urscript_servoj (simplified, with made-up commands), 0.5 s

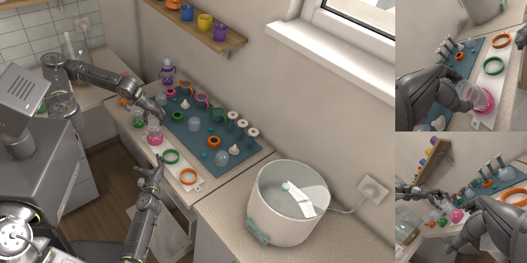R joints 48 14 -85 99 104 -11 29, 316 231 92, -64 76 -14, 77 64 0, 81, tips 13 -10 103, 18 89 104, 3 90 105, -11 90 102, -24 88 86. L joints 88 122 -98 136 72 -47 25, 317 431 111, 1 -5 -100, -100 -8 0, 43, tips 13 -10 105, 20 -66 106, 5 -64 105, -9 -35 47, -18 -35 43. Torso joints 747. Base. Camera 495 -493 1028, 1 70 -72, 100 4 5
right: servoj([0.8395, 0.2372, -1.4922, 1.7218, 1.8171, -0.1981, 0.5141])
right: rq_move(0)
right: set_thumb([0.013, -0.010, 0.103])
right: set_index([0.018, 0.089, 0.104])
right: set_middle([0.003, 0.090, 0.105])
right: set_ring([-0.011, 0.090, 0.102])
right: set_little([-0.024, 0.088, 0.086])
left: servoj([1.5438, 2.1349, -1.7110, 2.3747, 1.2497, -0.8243, 0.4348])
left: rq_move(119)
left: set_thumb([0.013, -0.010, 0.105])
left: set_index([0.020, -0.066, 0.106])
left: set_middle([0.005, -0.064, 0.105])
left: set_ring([-0.009, -0.035, 0.047])
left: set_little([-0.018, -0.035, 0.043])
set_torso([0.747])
set_base([0.000, 0.000, 0.0000])

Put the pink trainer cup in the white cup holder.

left: servoj([1.5484, 2.1163, -1.6316, 2.3400, 1.3318, -0.8799, 0.4032])
left: rq_move(43)
left: set_thumb([0.013, 0.004, 0.105])
left: set_index([0.020, -0.081, 0.106])
left: set_middle([0.005, -0.081, 0.105])
left: set_ring([-0.009, -0.034, 0.050])
left: set_little([-0.018, -0.034, 0.045])
set_base([0.000, 0.000, -0.0001])
